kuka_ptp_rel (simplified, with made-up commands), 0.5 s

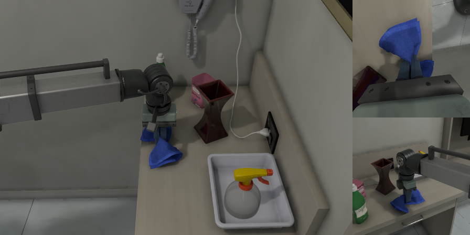R joints 43 86 66 171 0 -85 -71, 589 -500 724, 1 0 -100, -47 88 0, 7. Camera -28 -860 1444, 67 33 -66, 45 -89 1

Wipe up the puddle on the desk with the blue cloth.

PTP_REL {A1 -2.64, A2 -1.26, A3 7.3, A4 6.1, A5 0.04, A6 0.85, A7 2.65}
GRIP(7.1)
